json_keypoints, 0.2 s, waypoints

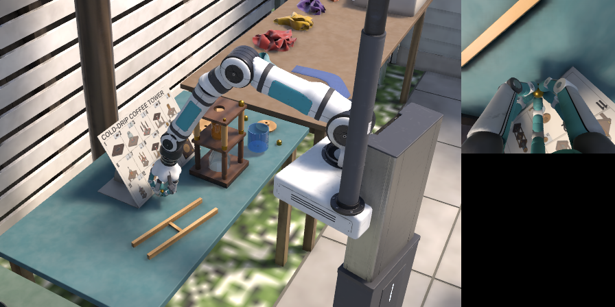R 677 188 50, 23 8 -97, 97 -1 23, 16, tips 0 -15 146, 15 -5 146, 10 13 147, -10 13 146, -15 -5 146. Base. Camera -607 1284 1438, 53 -61 -59, -75 -66 0
{"arm": {"points": [649.5, 178.3, 166.0, 659.5, 188.2, 45.4, 694.5, 188.0, 53.7], "thumb": [0.0, -14.7, 146.1], "index": [14.7, -4.6, 146.0], "middle": [9.7, 13.4, 147.1], "ring": [-10.0, 13.4, 146.4], "little": [-14.7, -4.9, 146.4]}, "base": [0.0, 0.0, 0.000]}

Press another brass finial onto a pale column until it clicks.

{"arm": {"points": [655.3, 156.8, 256.0, 672.0, 166.5, 137.1, 693.3, 166.4, 142.0], "thumb": [0.0, 5.2, 133.2], "index": [-11.3, 3.4, 127.0], "middle": [-8.2, -11.4, 126.1], "ring": [6.9, -9.3, 126.6], "little": [12.2, 4.3, 127.4]}, "base": [0.0, 0.3, 0.000]}
